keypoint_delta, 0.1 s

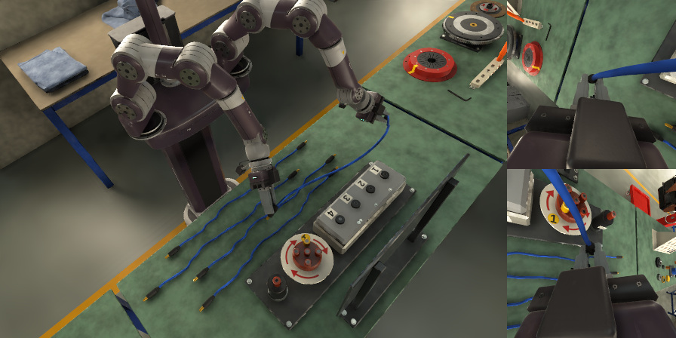R -29 873 480, 16 64 -75, -44 -63 -64, 14. L 387 880 838, 66 72 19, -44 59 -68, 14. Base. Camera 1066, -8 81 58, 100 9 0

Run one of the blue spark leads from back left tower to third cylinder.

R503489470514495502520519520 L474487465495503478482527464 B500500500
